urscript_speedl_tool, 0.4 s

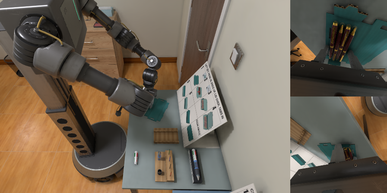R -68 885 639, 44 90 5, -79 36 50, 0. L -26 905 721, -15 94 -30, 89 0 -45, 62. Camera 923, -3 75 66, 100 3 0

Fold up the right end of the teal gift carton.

speedl(in_tool([-0.020, 0.004, 0.006, 0.00, 0.00, 0.00]), a=5) # right
rq_move(255) # right
speedl(in_tool([0.000, 0.000, 0.000, 0.00, 0.00, 0.00]), a=5) # left
rq_move(111) # left
